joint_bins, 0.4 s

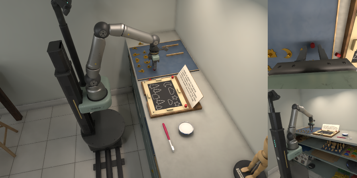R joints -6 16 -2 104 0 60 4, 507 40 46, 0 0 -100, 1 -100 0, 36. Torso joints 280. Base. Camera 232 -1123 1010, 6 70 -71, 98 -16 -8

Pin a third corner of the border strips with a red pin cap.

128 132 128 134 128 119 128 83 128 128 128 128
